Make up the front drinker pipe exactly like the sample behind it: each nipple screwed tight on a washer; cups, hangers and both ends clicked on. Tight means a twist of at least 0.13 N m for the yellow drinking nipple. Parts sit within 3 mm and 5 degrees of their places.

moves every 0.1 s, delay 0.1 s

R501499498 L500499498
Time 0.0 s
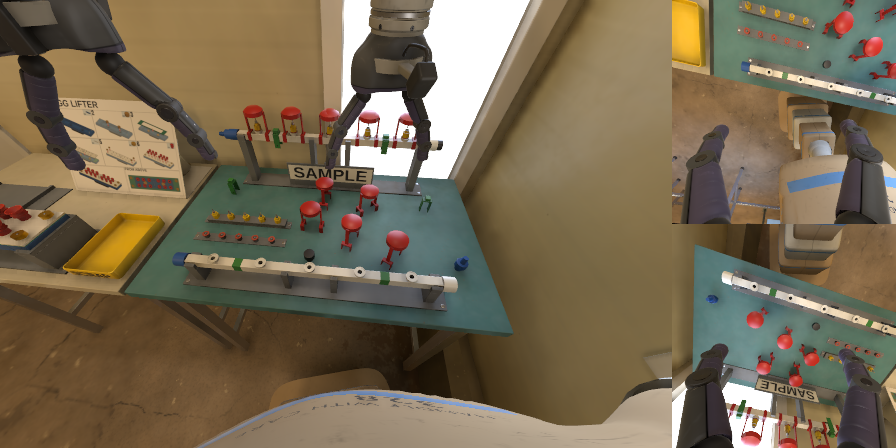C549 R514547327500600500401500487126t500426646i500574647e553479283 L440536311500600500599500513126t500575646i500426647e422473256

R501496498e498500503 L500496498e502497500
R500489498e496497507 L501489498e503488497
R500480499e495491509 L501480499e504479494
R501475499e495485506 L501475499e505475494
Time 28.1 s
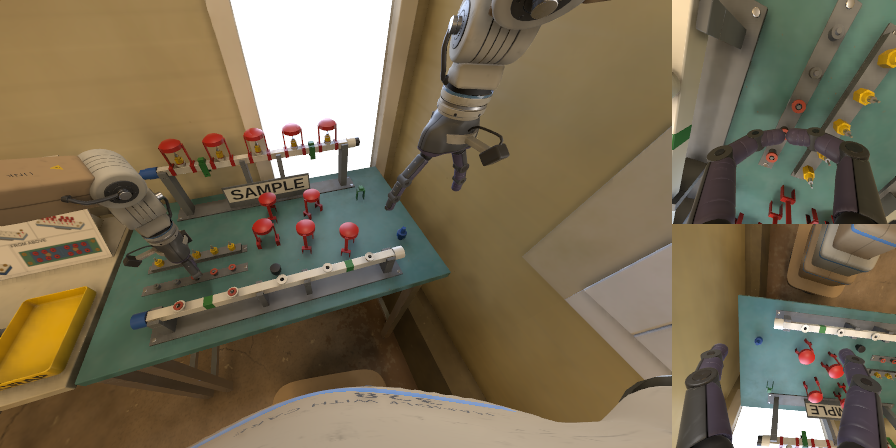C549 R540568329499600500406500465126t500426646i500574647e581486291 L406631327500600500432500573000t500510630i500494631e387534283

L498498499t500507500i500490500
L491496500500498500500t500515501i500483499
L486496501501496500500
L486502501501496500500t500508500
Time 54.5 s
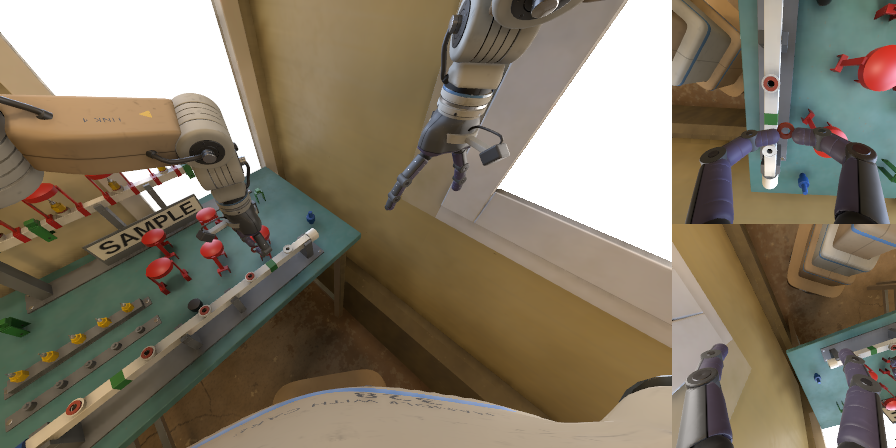C549 R540568329500600500406500465126t500426646i500574647e581486291 L453612331500600499423501564012t500517630i500488631e418523294

L530508515501506500500
L516513508
L504512502
L499506499
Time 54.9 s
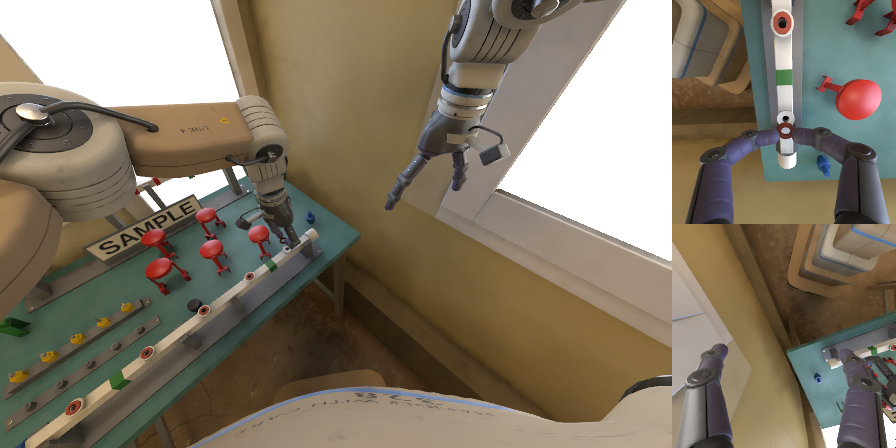C549 R539568329499600500406500465126t500426646i500574647e580486291 L466616338500600499429500571012t500517630i500488631e438529294

L498502498
hold
hold
hold
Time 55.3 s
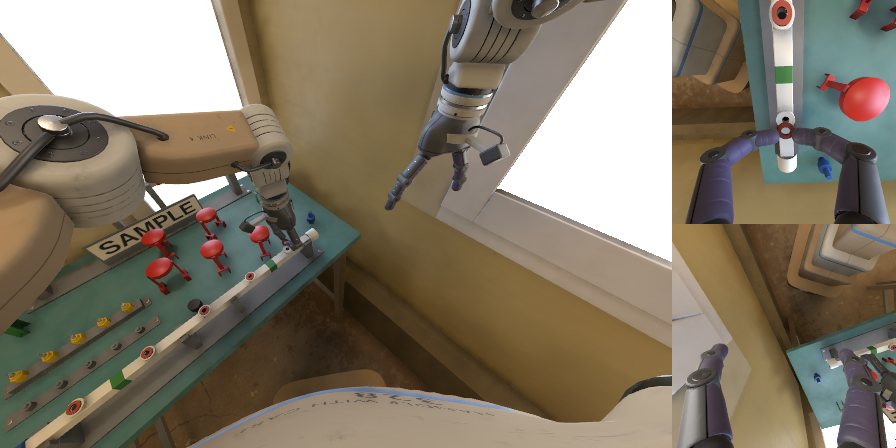C549 R540568329499600500406500465126t500426646i500574647e581486291 L466617338500600500429500570012t500517630i500488631e437529294

hold
hold
L498499498
L497499497
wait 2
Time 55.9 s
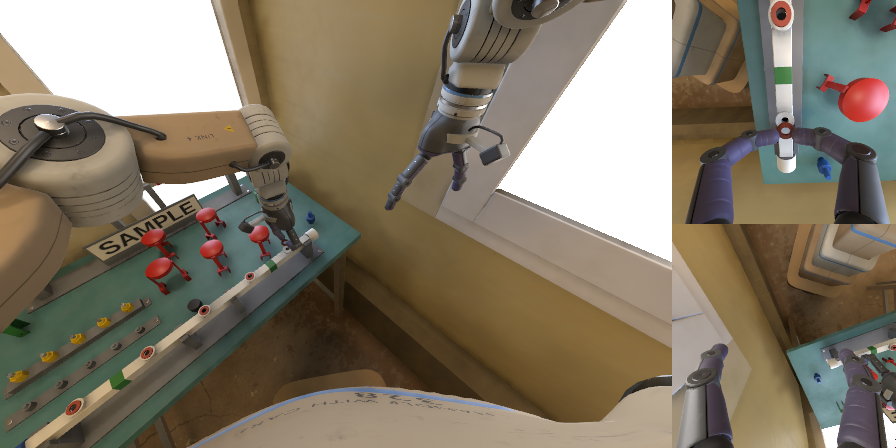C549 R540568329499600500406500465126t500426646i500574647e581486291 L466617338500600500429500570012t500517630i500488631e437529294

hold
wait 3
L499505498
L500511498
L500514498
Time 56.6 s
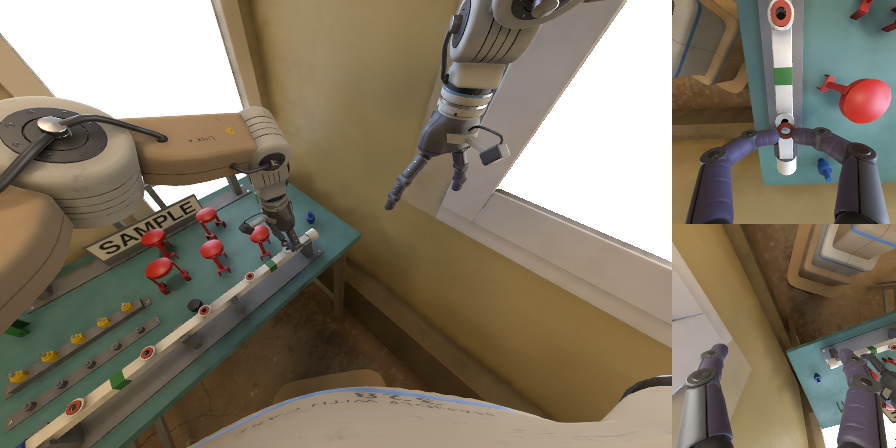C549 R540568329499600500406500465126t500426646i500574647e581486291 L466619338500600500429500570012t500517630i500488631e437530294

L500513498
L499509498
L498505498
hold
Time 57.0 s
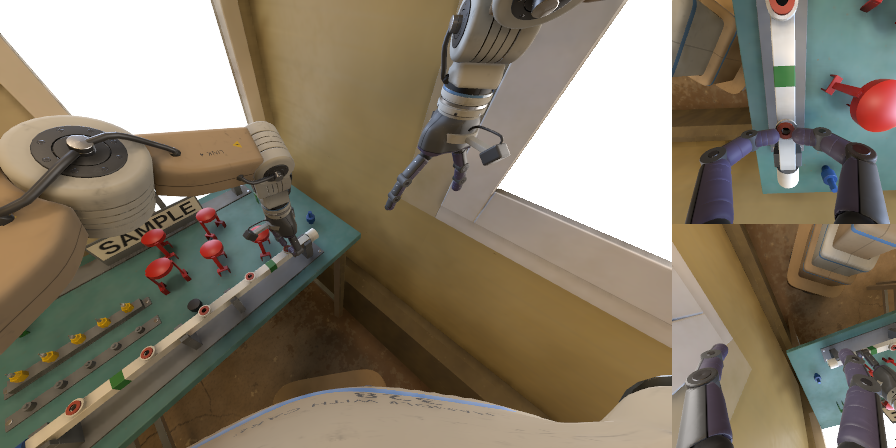C549 R540568329499600500406500465126t500426646i500574647e581486291 L466624337500600500429500570012t500517630i500488631e438534295

hold
hold
L499499498t500497499i500505498
L499499498500501500500t500500501i500501500
Lt500502500i500498500
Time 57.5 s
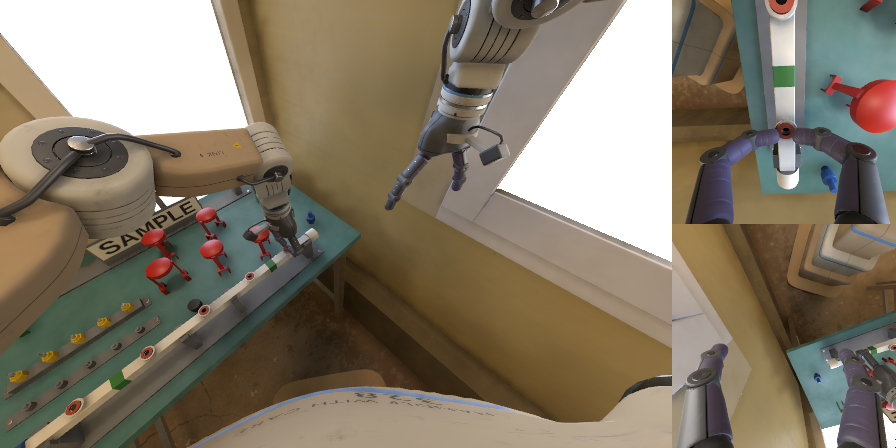C549 R540568329499600500406500465126t500426646i500574647e581486291 L466624338500600500429500570012t500517630i500488631e438534295

L499499498500500500500t500505500i500495500
Lt500509500i500489500
L499497498t500509500i500491500
L499488498t500505500
